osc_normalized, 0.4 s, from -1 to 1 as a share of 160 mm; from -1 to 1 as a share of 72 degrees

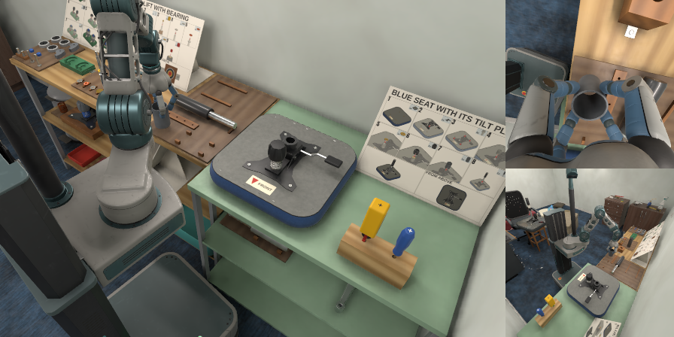R 410 358 97, 0 0 -100, 91 -40 0, 53, tips 0 -37 157, 36 0 157, 0 35 157, -35 0 157. Base. Camera -169 -617 921, 52 46 -72, 68 -73 2

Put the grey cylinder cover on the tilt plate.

[0.150, -0.400, 0.335, -0.001, 0.004, -0.045, 0.53, 0.000, 0.000, 0.000, 0.000, 0.000, 0.000, 0.000, 0.000, 0.000, 0.000, 0.000, 0.000, 0.000, 0.000, 0.000]
